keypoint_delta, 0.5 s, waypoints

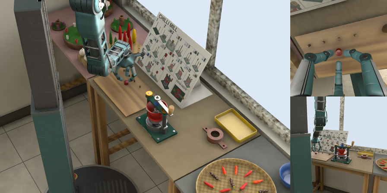R -93 1536 1793, 0 100 0, -16 0 -99, 31, tips 0 -24 152, 21 12 152, -20 12 153. Base. Camera 1590, 0 68 73, 100 0 0

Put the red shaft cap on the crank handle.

R501511499499500496500500505t500501500i499499500m501500500
